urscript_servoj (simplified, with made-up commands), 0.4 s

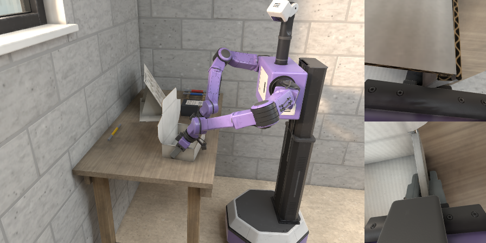R joints 107 -12 50 86 -85 -74 139, 520 62 30, 57 -15 -81, -24 -97 2, 18. L joints 99 65 56 106 -111 -41 56, 578 300 30, 57 -12 -81, 23 97 1, 14. Torso joints 721. Base. Camera 456 1559 801, 6 -90 -43, -100 -7 0
right: servoj([1.8672, -0.2028, 0.8745, 1.4966, -1.4761, -1.2853, 2.4267])
right: rq_move(207)
left: servoj([1.7260, 1.1413, 0.9855, 1.8518, -1.9384, -0.7201, 0.9825])
left: rq_move(217)
set_torso([0.721])
set_base([0.000, 0.000, 0.0000])

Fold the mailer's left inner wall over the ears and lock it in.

right: servoj([1.8521, -0.2180, 0.8570, 1.4812, -1.4987, -1.2803, 2.4395])
right: rq_move(208)
left: servoj([1.6929, 1.1235, 0.9822, 1.8245, -1.9946, -0.6747, 1.0007])
left: rq_move(221)
set_torso([0.719])
set_base([0.000, 0.000, 0.0002])
